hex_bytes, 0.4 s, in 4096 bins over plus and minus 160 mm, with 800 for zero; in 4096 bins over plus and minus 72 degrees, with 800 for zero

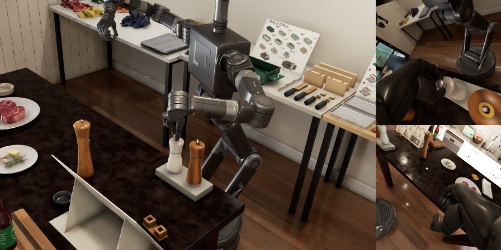R -334 755 2018, 23 97 -11, -41 0 -91, 15, tips 17 26 107, 18 68 107, 6 44 74, -10 40 66, -21 39 60. L 14 856 1325, -1 100 1, 11 1 -99, 17, tips 15 -31 124, 24 -63 125, 6 -62 125, -10 -42 56, -22 -42 51. Base. Camera 1056, 3 52 85, 100 -7 0

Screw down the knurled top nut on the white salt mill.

8007FD800800800800D708008008008008008008008008008008008008008008008047FE7FF8057FD812FA7800800800800800800800800800800800800800800800800800800
